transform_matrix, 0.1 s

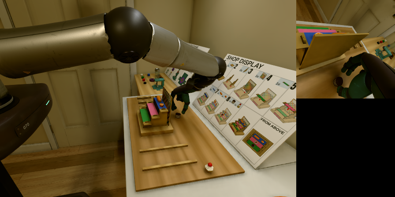R 629 173 52, 0 0 -100, -56 83 0, 33, tips 15 23 125, 24 71 125, 6 71 125, -10 41 66, -22 39 59. Base. Camera 388 -365 392, 17 88 -45, 98 -19 0
matrix: -0.827 -0.563 -0.002 0.629 -0.563 0.827 -0.002 0.173 0.003 0.000 -1.000 0.052; gripper: 0.033; thumb: 0.015 0.023 0.125; index: 0.024 0.071 0.125; middle: 0.006 0.071 0.125; ring: -0.010 0.041 0.066; little: -0.022 0.039 0.059
base: 0.000 0.000 0.000

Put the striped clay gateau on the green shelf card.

matrix: -0.831 -0.556 0.004 0.629 -0.556 0.831 0.001 0.173 -0.004 -0.002 -1.000 0.031; gripper: 0.035; thumb: 0.015 0.022 0.125; index: 0.024 0.072 0.125; middle: 0.006 0.072 0.125; ring: -0.010 0.041 0.065
